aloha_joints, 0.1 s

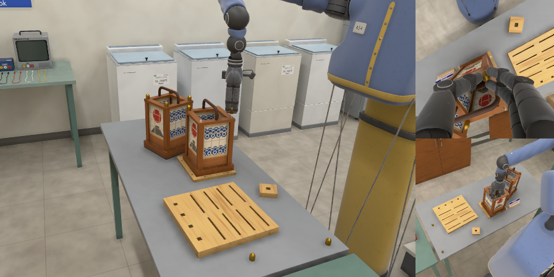R joints 106 48 -120 127 -69 -2 110, 592 -255 1104, 0 1 -100, 56 83 1, 5, tips 0 -15 176, 15 13 177, -15 12 177. Torso joints 916. Base. Camera 1362 958 1620, -43 -80 -42, -89 46 4
[1.851, 0.839, -2.087, 2.219, -1.213, -0.039, 1.922, 0.03, 0.000, -0.015, 0.176, 0.015, 0.013, 0.177, -0.015, 0.012, 0.177, 0.916, 0.000, 0.000, 0.000]

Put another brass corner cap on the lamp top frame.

[1.845, 0.837, -2.088, 2.215, -1.210, -0.044, 1.921, 0.00, 0.000, -0.008, 0.173, 0.015, 0.004, 0.173, -0.015, 0.007, 0.175, 0.916, 0.000, 0.000, 0.000]
